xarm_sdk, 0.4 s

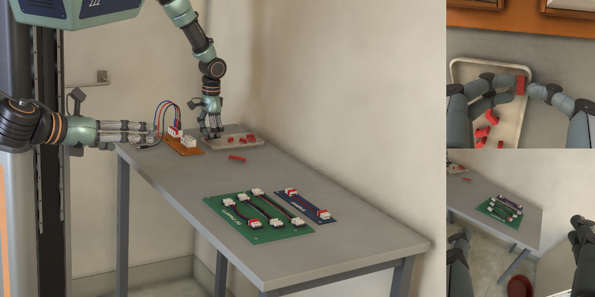R 245 -133 280, 47 83 -29, 83 -32 45, 126, tips 0 -75 146, 12 74 147, -12 74 147. L 46 669 13, 0 -1 -100, -82 57 -1, 14, tips 0 16 130, 12 -15 131, -12 -15 131. Base. Camera 923 -1211 736, -38 86 -34, 90 42 6
right.set_servo_cartesian([245.4, -132.6, 279.8, 122.8, -57.7, 121.8])
right.set_gripper_position(850)
right.move_thumb(0.0, -74.9, 145.6)
right.move_index(11.5, 73.7, 146.7)
right.move_middle(-11.5, 73.6, 146.7)
left.set_servo_cartesian([45.8, 668.8, 13.0, -179.7, -0.2, -125.0])
left.set_gripper_position(96)
left.move_thumb(0.0, 16.4, 129.6)
left.move_index(11.5, -15.0, 130.7)
left.move_middle(-11.5, -15.0, 131.0)
base.move(0.0, 0.0, 0.0)

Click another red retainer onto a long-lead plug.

right.set_servo_cartesian([245.5, -132.4, 279.8, 122.7, -57.8, 121.8])
left.set_servo_cartesian([46.3, 669.3, 13.1, -179.7, -0.1, -125.0])
left.set_gripper_position(20)
left.move_thumb(0.0, 10.4, 129.6)
left.move_index(11.5, -10.5, 130.7)
left.move_middle(-11.5, -10.0, 131.0)
base.move(-0.1, 0.1, 0.0)
